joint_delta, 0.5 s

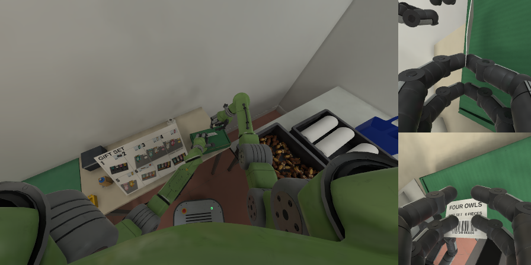R joints 8 6 57 29 63 -112 127, 579 -146 949, 6 45 -89, -11 -88 -45, 13, tips 18 -15 146, 18 14 146, -18 15 146, -18 -15 146. L joints -39 -27 45 66 -20 -36 68, 523 -72 918, 80 -31 -52, -59 -20 -78, 0, tips 18 6 146, 18 -5 146, -18 -5 146, -18 5 147. Torso joints 825. Base. Head -5 58. Camera 97 -2 1658, 53 -5 -85, -9 -100 0

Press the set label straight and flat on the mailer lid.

R500497503502501499501501t500500500i500500500m500500500r500500500 L499498500502498499502500t500484491i501518491m500523487r500478487 B500500503
